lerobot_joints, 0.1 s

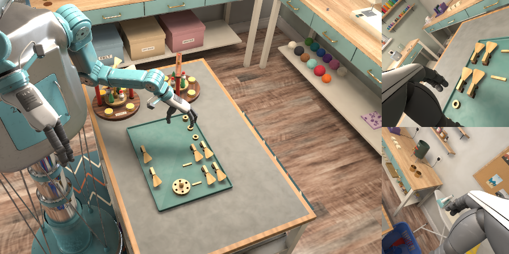R joints 112 29 -68 102 78 -109 73, 440 -115 615, 0 0 -100, 100 -8 0, 96, tips 15 -12 123, 21 106 124, 4 106 125. L joints -19 13 28 118 9 -69 18, 304 465 139, 1 1 -100, -81 -58 -1, 79, tips 15 1 124, 24 -94 126, 7 -94 125. Torso joints 559. Base. Camera 966 -324 1208, -42 54 -73, 76 65 4
{"right_j1.pos": 111.7, "right_j2.pos": 28.7, "right_j3.pos": -68.4, "right_j4.pos": 102.1, "right_j5.pos": 77.6, "right_j6.pos": -108.8, "right_j7.pos": 72.6, "right_grip.pos": 100, "right_thumb_x.pos": 15.0, "right_thumb_y.pos": -12.0, "right_thumb_z.pos": 123.1, "right_index_x.pos": 21.2, "right_index_y.pos": 105.6, "right_index_z.pos": 124.3, "right_middle_x.pos": 4.0, "right_middle_y.pos": 106.3, "right_middle_z.pos": 125.3, "left_j1.pos": -19.1, "left_j2.pos": 12.8, "left_j3.pos": 27.9, "left_j4.pos": 118.3, "left_j5.pos": 9.3, "left_j6.pos": -69.2, "left_j7.pos": 18.1, "left_grip.pos": 83, "left_thumb_x.pos": 14.9, "left_thumb_y.pos": 0.6, "left_thumb_z.pos": 124.2, "left_index_x.pos": 24.1, "left_index_y.pos": -93.6, "left_index_z.pos": 125.5, "left_middle_x.pos": 6.9, "left_middle_y.pos": -93.9, "left_middle_z.pos": 125.4, "t1.pos": 558.6, "forward.pos": 0.0, "left.pos": 0.0, "turn_left.pos": 0.0}

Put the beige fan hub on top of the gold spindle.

{"right_j1.pos": 111.7, "right_j2.pos": 28.8, "right_j3.pos": -68.4, "right_j4.pos": 102.0, "right_j5.pos": 77.6, "right_j6.pos": -108.8, "right_j7.pos": 72.5, "right_grip.pos": 100, "right_thumb_x.pos": 15.0, "right_thumb_y.pos": -12.0, "right_thumb_z.pos": 123.1, "right_index_x.pos": 21.2, "right_index_y.pos": 105.6, "right_index_z.pos": 124.3, "right_middle_x.pos": 4.0, "right_middle_y.pos": 106.3, "right_middle_z.pos": 125.3, "left_j1.pos": -14.2, "left_j2.pos": 12.3, "left_j3.pos": 18.7, "left_j4.pos": 115.9, "left_j5.pos": 2.0, "left_j6.pos": -70.1, "left_j7.pos": 23.3, "left_grip.pos": 82, "left_thumb_x.pos": 15.0, "left_thumb_y.pos": 0.0, "left_thumb_z.pos": 124.2, "left_index_x.pos": 24.0, "left_index_y.pos": -93.3, "left_index_z.pos": 125.5, "left_middle_x.pos": 6.9, "left_middle_y.pos": -93.4, "left_middle_z.pos": 125.4, "t1.pos": 557.9, "forward.pos": 0.1, "left.pos": -0.2, "turn_left.pos": 0.0}
